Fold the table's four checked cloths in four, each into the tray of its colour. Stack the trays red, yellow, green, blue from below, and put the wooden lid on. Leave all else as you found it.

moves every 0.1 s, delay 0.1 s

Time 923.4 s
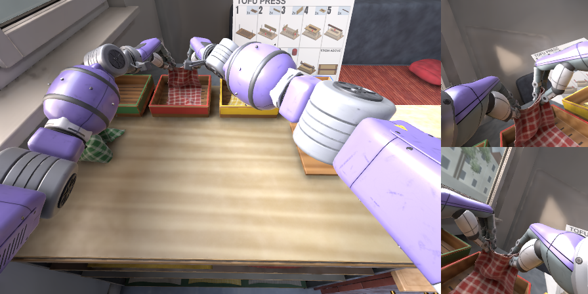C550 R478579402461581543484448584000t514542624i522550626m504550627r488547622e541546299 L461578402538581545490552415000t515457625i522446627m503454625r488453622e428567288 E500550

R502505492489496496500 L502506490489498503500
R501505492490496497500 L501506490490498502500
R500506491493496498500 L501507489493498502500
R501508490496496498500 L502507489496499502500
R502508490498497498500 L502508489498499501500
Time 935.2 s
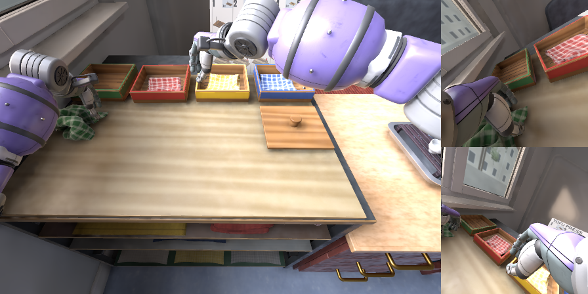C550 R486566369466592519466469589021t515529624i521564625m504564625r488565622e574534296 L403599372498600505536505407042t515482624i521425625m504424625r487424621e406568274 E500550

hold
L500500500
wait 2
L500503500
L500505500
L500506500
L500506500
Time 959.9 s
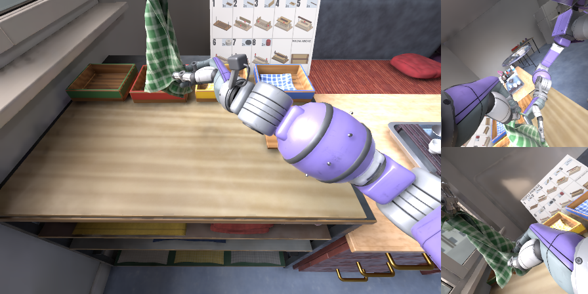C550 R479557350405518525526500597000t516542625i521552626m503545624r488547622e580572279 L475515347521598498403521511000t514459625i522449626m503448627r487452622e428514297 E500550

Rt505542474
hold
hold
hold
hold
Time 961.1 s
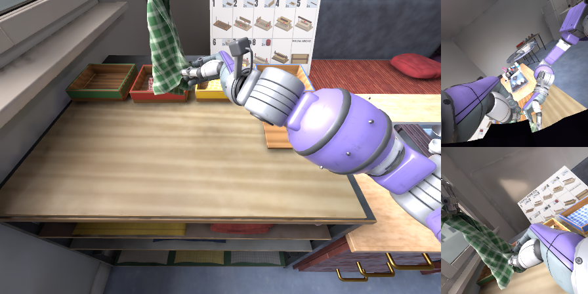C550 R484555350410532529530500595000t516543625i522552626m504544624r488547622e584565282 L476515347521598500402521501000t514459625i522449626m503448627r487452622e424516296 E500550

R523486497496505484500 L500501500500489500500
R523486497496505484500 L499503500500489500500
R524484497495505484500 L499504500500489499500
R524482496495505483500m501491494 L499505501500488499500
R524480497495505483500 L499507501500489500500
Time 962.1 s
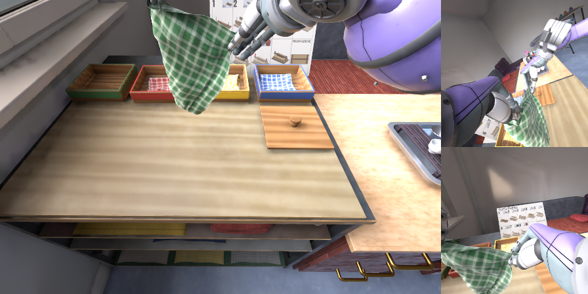C550 R509538346448578533545492589000t517543624i522553626m505543623r488547622e590534289 L475521348519598508409521464000t514459625i522449626m503448627r487452622e411524290 E500550

R515476498496505484500 L508514500500489500500
R513476498496505484500e486468505 L509513500500489500500i496527485
R510478498496505484500e487464502 L510511500500489500500e497504498
R509479498496505484500e488461499 L511510500500489500500e497500498
R510480498496505484500e487461497 L513509500500488500500
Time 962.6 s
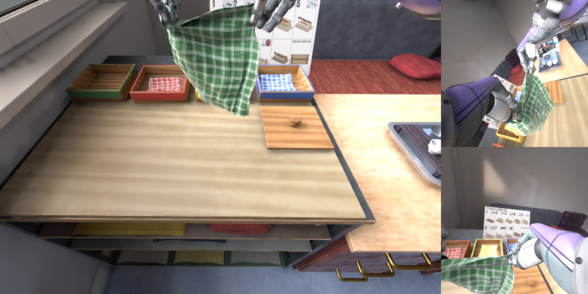C550 R518527345475592530550486586000t517544624i522553626m505543623r488547622e584518291 L480528348518598511418521447000t515458624i522449626m503448627r487452622e408527288 E500550

R509482498496505485500e487463495 L512507500500489500500
R509483499496505484500e486465494 L513506500500489500500
R508485499496505485500e485469494 L512505500500489500500
R507488499496505487500e487475494 L510504500500490501500
R506491499498504491500e491482495 L507503500500493501500
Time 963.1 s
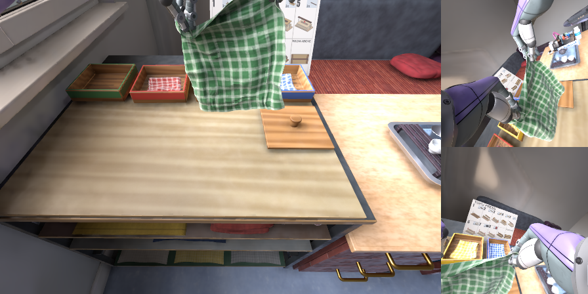C550 R523518344504597523552478582000t517544624i522553626m505543623r488547622e576499289 L487531348516598515430522432000t515458624i522448626m503447627r487452622e409526289 E500550

R504495500499502495500
hold
L498502501
hold
hold
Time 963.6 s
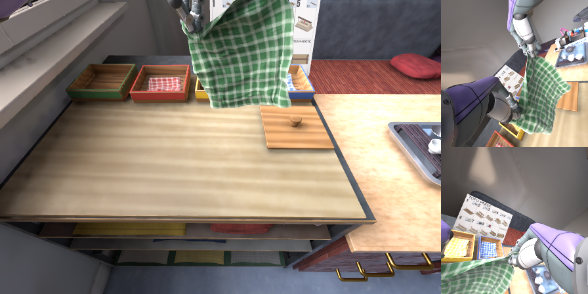C550 R525516343513597520553476581000t517544624i522553626m505543623r488547622e574494288 L489531348515598516434522428000t515458624i522448626m503447627r487452622e410526290 E500550

hold
hold
hold
hold
hold
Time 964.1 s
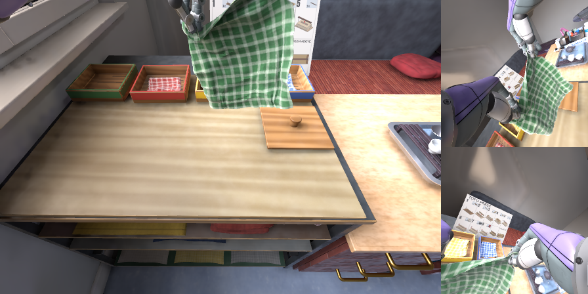C550 R525516343513597520553476581000t517544624i522553626m505543623r488547622e573494288 L489531348515598516434522428000t515458624i522448626m503447627r487452622e410526290 E500550

hold
hold
hold
hold
hold
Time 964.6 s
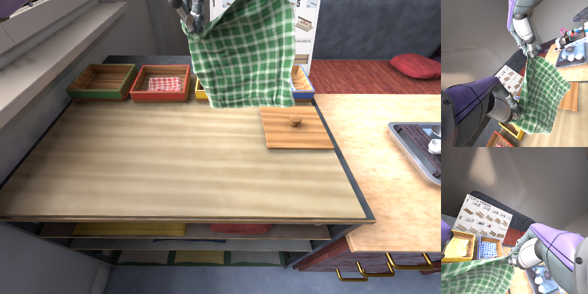C550 R525516343513597520553476581000t517544624i522553626m505543623r488547622e573494288 L489531348515598516434522428000t515458624i522448626m503447627r487452622e410526290 E500550

hold
hold
hold
L500500500500500500500
hold
hold
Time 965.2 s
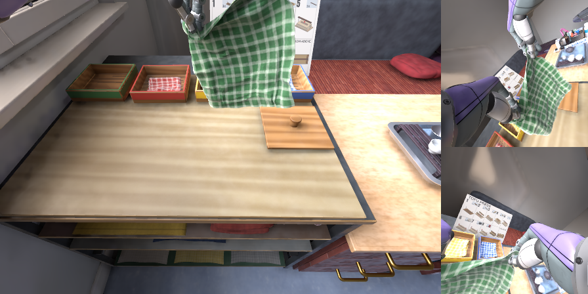C550 R525516343514597520553476581000t517544624i522553626m505543623r488547622e574494288 L490531348516597516434522428000t515458624i522448626m503447627r487452622e410526290 E500550

hold
L500500500500500500500
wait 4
Lt505462477i496525487m502515491r500499500
Lt503480490i498510495m501503495r500492501
Lt500506498i499491499m500487499r500486500
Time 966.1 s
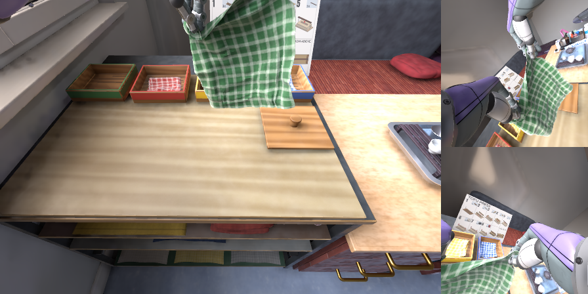C550 R525515343514597520553475581000t517544624i522553626m505543623r488547622e574494288 L490531348516597516434523428000t515458624i522448626m504447627r487452622e410526290 E500550

Lt499518500i499483499m499484499r500485500
Lt500522501i499480500m500485499r501489499
Lt500517502i500486500m500492499r501490499
Lt500506500i500496500m500498499
Li500502500m500501500r500496500
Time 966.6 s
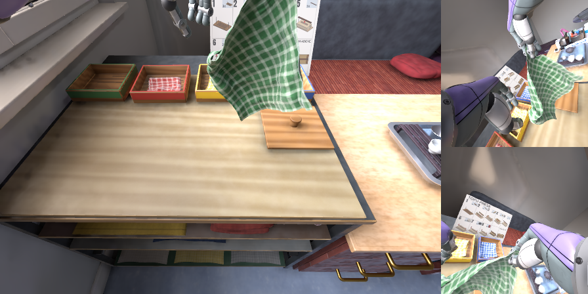C550 R525515344513597521553476581000t517544624i522553626m505543623r488547622e574494288 L490531348516597516434522428032t515476624i521429626m504430625r487434622e410526290 E500550

Lt500498500
hold
hold
hold
hold
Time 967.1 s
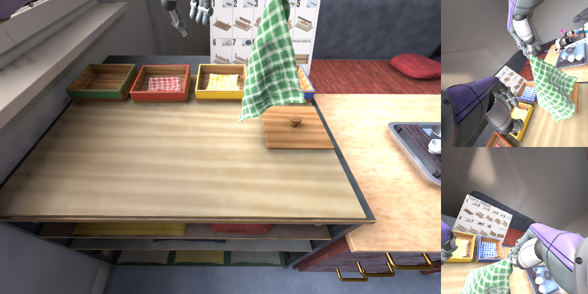C550 R525516344513597521553476581000t517544624i522553626m505543623r488547622e574494288 L490531348516597516434522428030t515476624i521431626m504430625r488430622e410526290 E500550

L497497501500500501500t500501500i500499500m500499500r500499500
L495494501499499502500t500503500i500497500m500498500r500498500
L494488501
L494485501
L492485501500497500500r500499500
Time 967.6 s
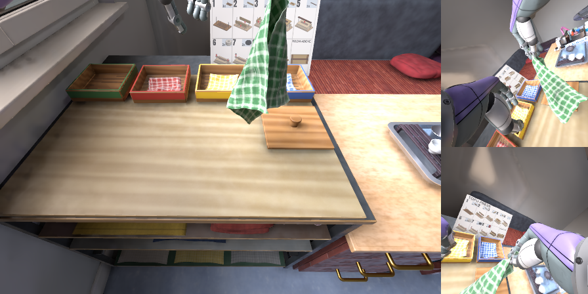C550 R525516344513597521553476581000t517544624i522553626m505543623r488547622e574494288 L488528348514598515435521427034t515478624i521429626m504429625r487428622e410524290 E500550

L491487502500494500500
L488488503500493501500
L486489505500493501500
L483491506500492501500
L482493507500492501500
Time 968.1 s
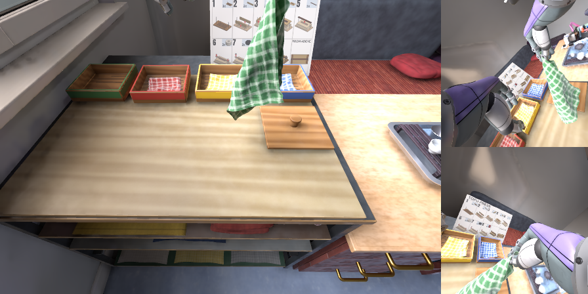C550 R525516344513597521553476581000t517544624i522553626m505543623r488547622e574494288 L483521350512598516441520422035t515478624i521428626m504429625r487428622e410520289 E500550

L484495507500494500500
L487497506500496500500
L493499503
hold
hold
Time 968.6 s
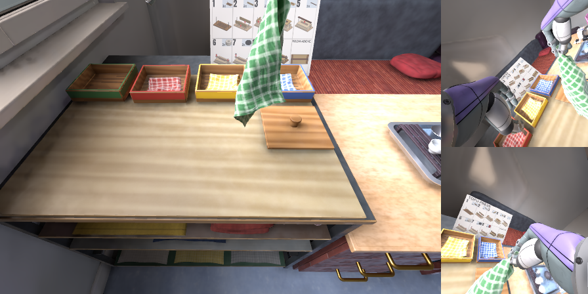C550 R525516344513597521553476581000t517544624i522553626m505543623r488547622e574494288 L475519353510598517449520416035t515478624i521428626m504429625r487427622e408519288 E500550

hold
L500500500
hold
hold
hold
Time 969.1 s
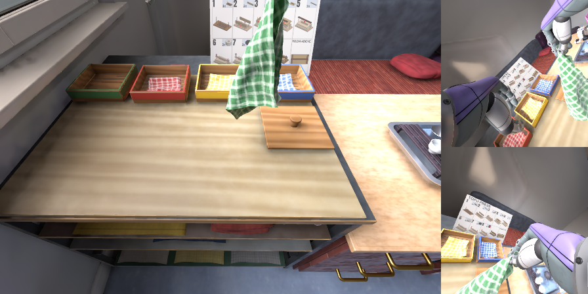C550 R525516344513597521553476581000t517544624i522553626m505543623r488547622e574494288 L475519353510598517449520416035t515478624i521428626m504429625r487427622e408519288 E500550

hold
hold
hold
hold
hold
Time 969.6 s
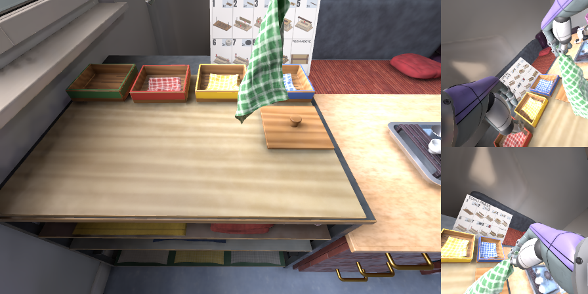C550 R525516344513597521553476581000t517544624i522553626m505543623r488547622e574494288 L475519353510598517449520417035t515478624i521428626m504429625r487427622e408519288 E500550

hold
hold
hold
hold
hold
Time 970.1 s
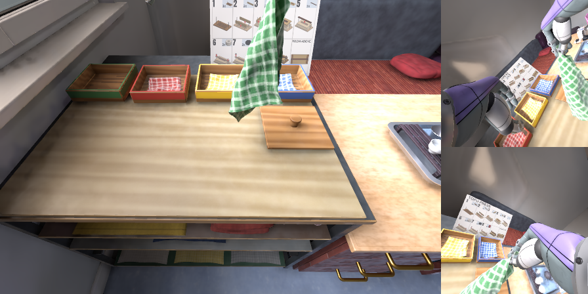C550 R525516344513597521553476581000t517544624i522553626m505543623r488547622e574494288 L475519353510598517449520417035t515478624i521428626m504429625r487427622e408519288 E500550

hold
hold
hold
hold
hold
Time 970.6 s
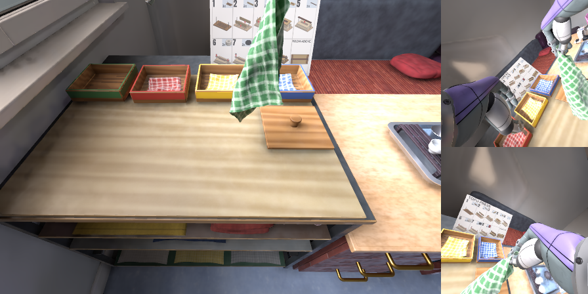C550 R525516344513597521553476581000t517544624i522553626m505543623r488547622e574494288 L475519353510598517449520417035t515478624i521428626m504429625r487427622e408519288 E500550

hold
hold
hold
hold
hold
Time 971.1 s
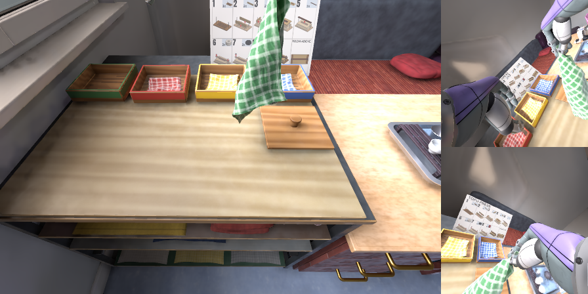C550 R525516344513597521553476581000t517544624i522553626m505543623r488547622e574494288 L475519353510598517449520417035t515478624i521428626m504429625r487427622e408519288 E500550

hold
hold
hold
hold
hold
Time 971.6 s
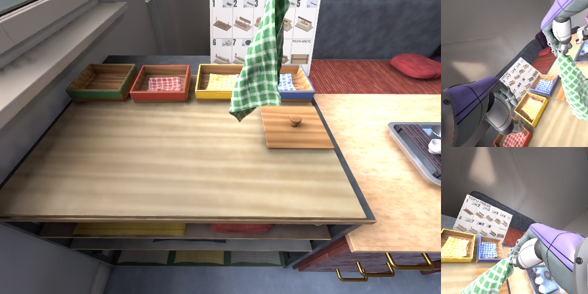C550 R525516344513597521553476581000t517544624i522553626m505543623r488547622e574494288 L475519353510598517449520417035t515478624i521428626m504429625r487427622e408519288 E500550

L492503504500498500500
L483508508500497500500
L473513513500496500500
L467516516500495500500e486506490
L463518518500494500500
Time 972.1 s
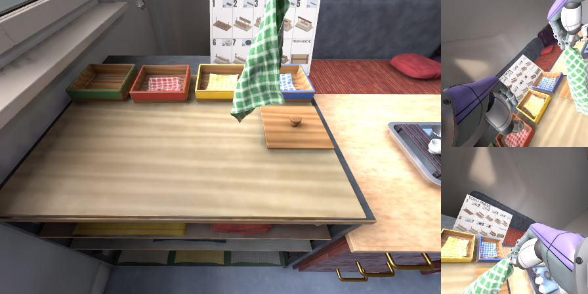C550 R525516344513597521553476581000t517544624i522553626m505543623r488547622e574494288 L469522356509598518452520415035t515478624i521428626m504429625r487427622e405521286 E500550

L464520518500494500500
L464522518500494500500
L465522517500494500500
L465521516500494500500
L466522516501494500500
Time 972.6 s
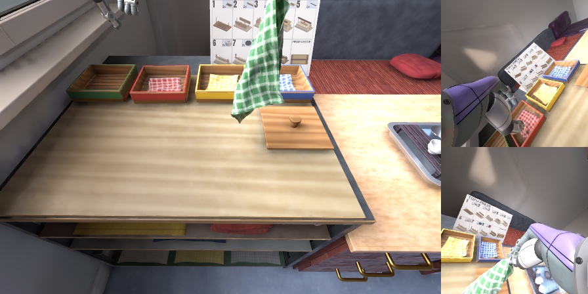C550 R525516344513597521553476581000t517544624i522553626m505543623r488547622e574495288 L451533365507598518461519410035t515478624i521428626m504429625r487427622e399526282 E500550

L466524516501493500500
L468524516500494500500
L467525516500494500500
L468525515500494500500
L468526515500493500500
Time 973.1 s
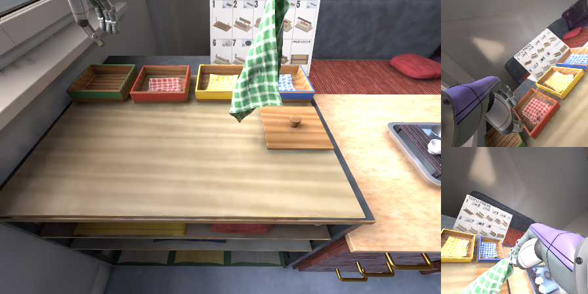C550 R525516344513597521553476581000t517544624i522553626m505543623r488547622e574494288 L433545374506598519471520406035t515478624i521428626m504429625r487427622e396532279 E500550

L469526515501494500500i500501500r500502500e498506498
L471527514500494500500t500495499i500503499m500502499
L471527514500494500500t500499500i500502500m500501500
L471529514499493500500t500496500i500502500m500501500
L471530514499493501500t501493499i500504500m500502500
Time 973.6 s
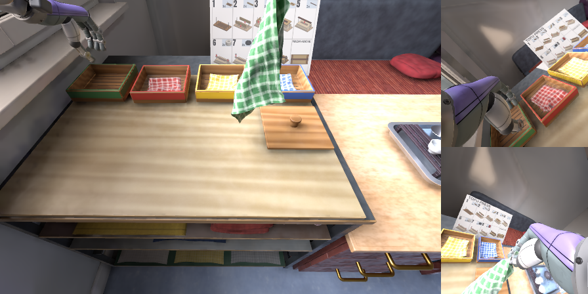C550 R525516344513597521553476581000t517544624i522553626m505543623r488547622e574494288 L417558381504598519481520404031t515476624i521430625m504430625r487429622e396535279 E500550

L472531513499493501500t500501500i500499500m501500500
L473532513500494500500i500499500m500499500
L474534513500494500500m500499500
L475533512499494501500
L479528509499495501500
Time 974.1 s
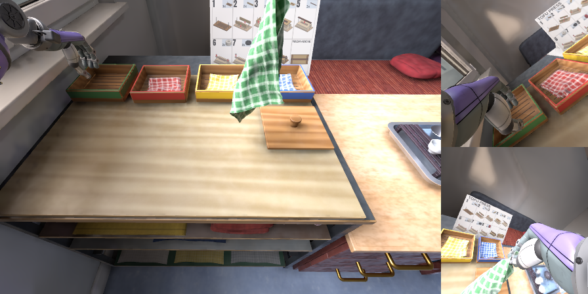C550 R525516344513597521553476581000t517544624i522553626m505543623r488547622e574494288 L403575388502598518493518402031t515476624i521430625m504429625r487429622e401540282 E500550

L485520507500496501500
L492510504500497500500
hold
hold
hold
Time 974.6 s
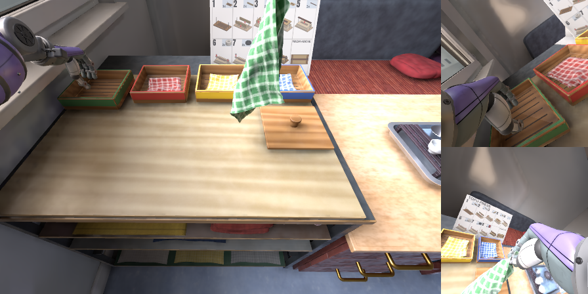C550 R525516344513597521553476581000t517544624i522553626m505543623r488547622e574494288 L396584391501599517499517401032t515477624i521430625m504429625r487429622e407542287 E500550

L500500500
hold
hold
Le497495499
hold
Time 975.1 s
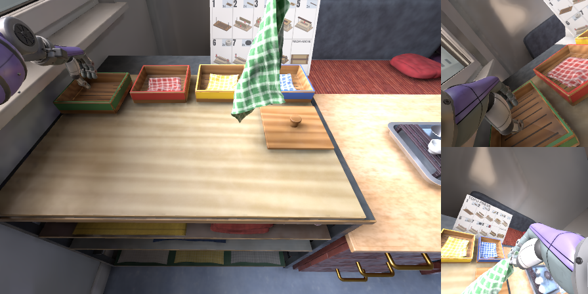C550 R525516344513597521553476581000t517544624i522553626m505543623r488547622e574494288 L396584391500599517499517401032t515477624i521430625m504429625r487429622e407542287 E500550

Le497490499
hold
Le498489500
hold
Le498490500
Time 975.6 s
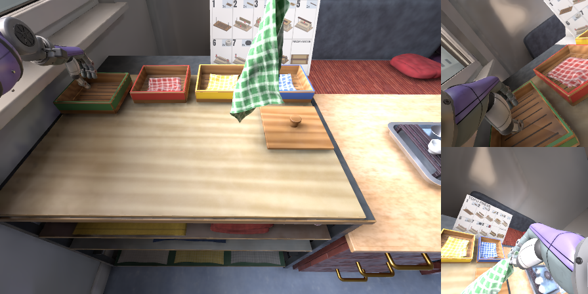C550 R525516344513597521553476581000t517544624i522553626m505543623r488547622e574494288 L397584391500599517499517401032t515477624i521430625m504429625r487429622e406538286 E500550

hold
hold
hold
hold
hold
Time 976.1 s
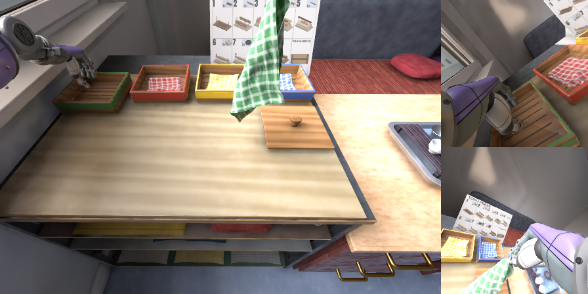C550 R525515344513597521553476581000t517544624i522553626m505543623r488547622e574494288 L396583391500599517499517401032t515477624i521430625m504429625r487429622e405535286 E500550

L500500493
L500501484
L499502474
L500504471500501500500
L500505476
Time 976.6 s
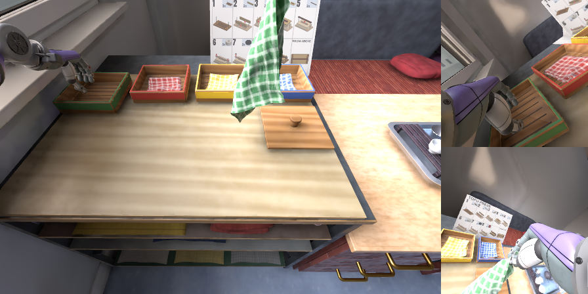C550 R525515344513597521553476581000t517544624i522553626m505543623r488547622e574494288 L396584386500599517499517401032t515477624i521430625m504429625r487429622e397534280 E500550

L501506487
L501508494
L501510499
L499511500
L499512500
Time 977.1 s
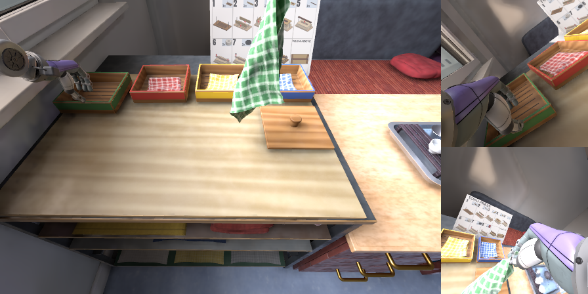C550 R525515344513597521553476581000t517544624i522553626m505543623r488547622e574494288 L396588379500599517498517401032t515477624i521430625m504429625r487429622e391534273 E500550

L500514500e502502501
L501516500
L500513501
L500512500
hold
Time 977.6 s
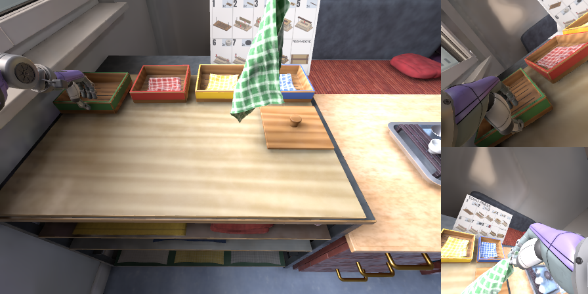C550 R525516344513597521553476581000t517544624i522553626m505543623r488547622e574494288 L396595379500599517498517401032t515477624i521430625m504429625r487429622e392537274 E500550

hold
hold
L500500499t500498500i500503500m500502500r500503500
L500500497t500495500i500505500m500505500r500505500
L500500495r500505500
L500500495t500496500i500503500m500504500
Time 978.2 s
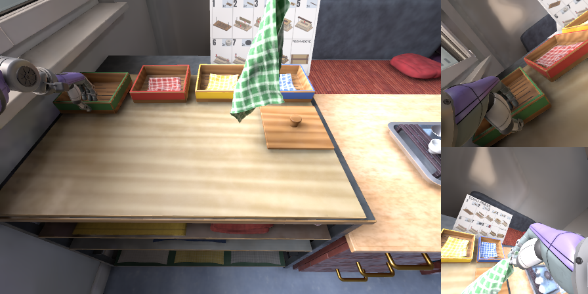C550 R525516344513597521553476581000t517544624i522553626m505543623r488547622e574494288 L396596378500599517498517401028t515475624i521432625m504431625r487432622e392537274 E500550

L500500494m500501500
L500500494t501490497i500507498m500503499
L499500494t500499500i500501500m500501500
L500500494t501493498i500504499m500503499
L500500495t500504502i500497501m500499501
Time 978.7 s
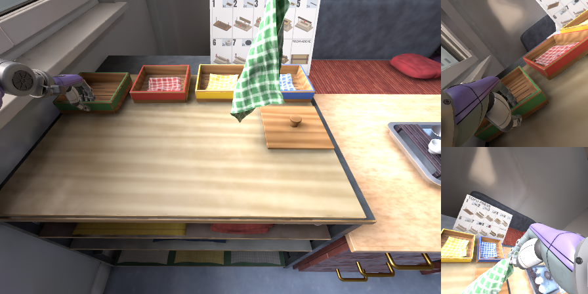C550 R525516344513597521553476581000t517544624i522553626m505543623r488547622e574494288 L396596375500599517498517401015t515468623i521438625m504436625r488435622e390537271 E500550

L500500496t500503501
Li500497501m500499501
hold
hold
Lt500496501i500506500m500506500r500505500
hold
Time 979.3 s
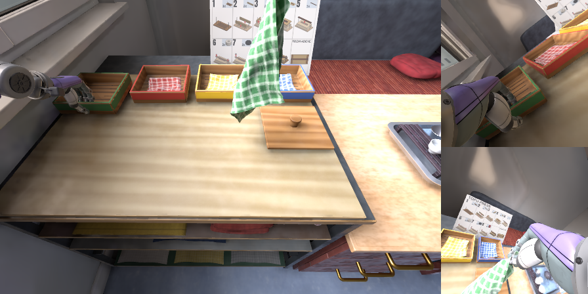C550 R525516344513597521553476581000t517544624i522553626m505543623r488547622e574494288 L396596374500599517498517401020t515471624i521435626m504436626r488435622e389537269 E500550

Lt500495500i500507499m500503499r500505500
Lt500493499i500502499m500499499r500500499
Lr500498500
Lt500495500r500498500
Lt500496500
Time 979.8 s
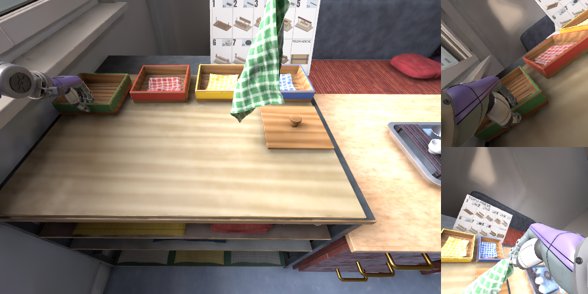C550 R525516344513597521553476581000t517544624i522553626m505543623r488547622e574494288 L396596374500599517498517401008t515463624i521440625m504438625r487438621e389537269 E500550

Lt500497499i500502500m500501500
Lt501487494i500508497m500504498r500502499
Lt502478489i499514494m500507497r500503499
Lt503476488i499515493m500507497r500503499
Lt503478489i499515494
Lt503478490r501503499
Lt503479490m501506498
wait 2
L501499495
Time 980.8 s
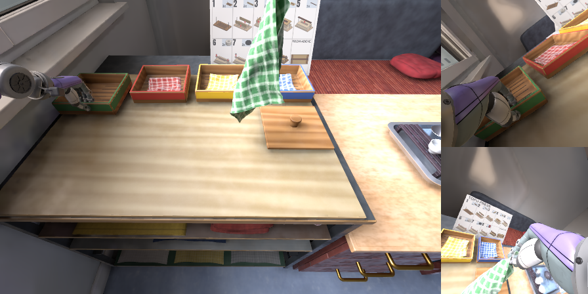C550 R525516344513597521553476581000t517544624i522553626m505543623r488547622e574494288 L396596374500599517498517401002t516459623i521441625m504440624r488440621e389537269 E500550

L503499489
L505499481
L506499477
L506500475
L507500474
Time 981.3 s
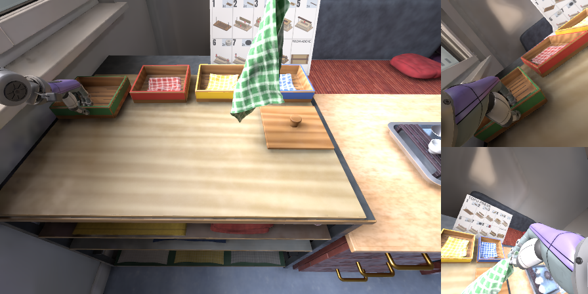C550 R525516344513597521553476581000t517544624i522553626m505543623r488547622e574494288 L398596368500599517498517402002t516458623i521441625m504441624r488440621e385536263 E500550

L507499473
L506499472
L505500471
L505501471
L505500471
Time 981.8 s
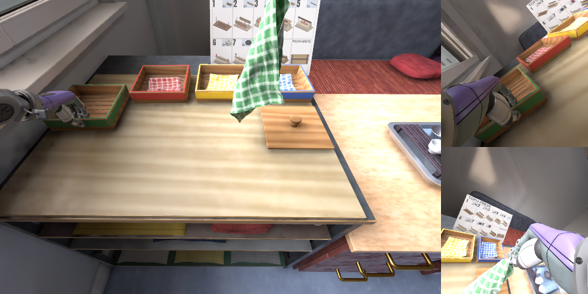C550 R525516344513597521553476581000t517544624i522553626m505543623r488547622e574494288 L401596353500598517498517402002t516458623i521441625m504441624r488440621e379535251 E500550

L505499474
L506500477
L508500482
L514500486
L521500489500500500500t502480491i499516494
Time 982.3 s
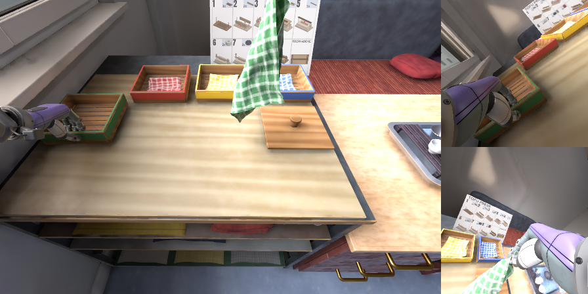C550 R525516344513597521553476581000t517544624i522553626m505543623r488547622e574494288 L404596341500598517498517402002t516458623i521441625m504441624r488440621e376533241 E500550

L527500492
L530500495
L528499499t501479491i499518493e503500513
L526499501
L526499501
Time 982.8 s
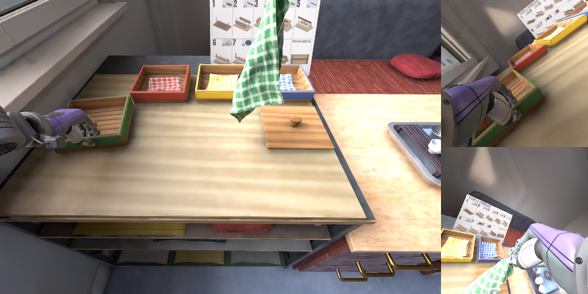C550 R525516344513597521553476581000t517544624i522553626m505543623r488547622e574494288 L415596337500598517498517402002t517458623i521440625m504442624r488442620e376534243 E500550

L526501501
L527500501
L527499502
L526499502
L526500501t499479490
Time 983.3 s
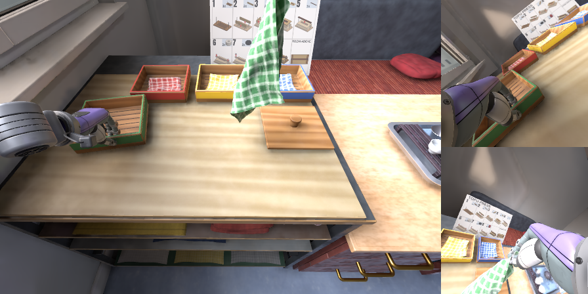C550 R525516344513597521553476581000t517544624i522553626m505543623r488547622e574494288 L430596337500598517498517402002t517458623i521440625m504442624r488442620e379536251 E500550

L526500501
L527499501e509502519
L526499502e510501520
L527499502
L527500502
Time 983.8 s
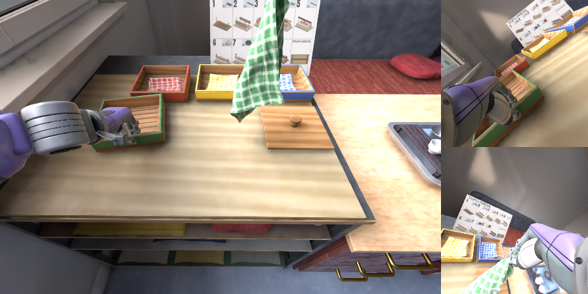C550 R525516344513597521553476581000t517544624i522553626m505543623r488547622e574494288 L444596338500598517498517402002t517458623i521440625m504442624r488442620e383538261 E500550

L526500501t498480491i499519492
L522500501
L516499501
L508499501
L503500500
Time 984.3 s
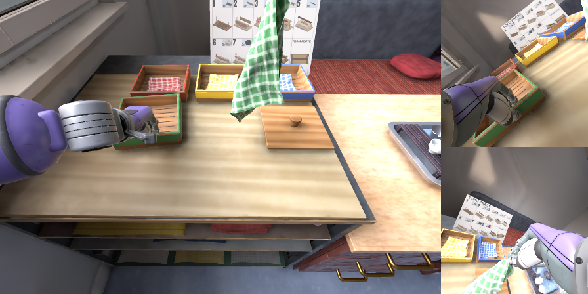C550 R525515344513597521553476581000t517544624i522553626m505543623r488547622e574494288 L456596339500598517498517402002t517459623i523441625m504442624r488442620e389540269 E500550

hold
hold
L500499499500502500500
L499499499500503500500
L499499498500504500500
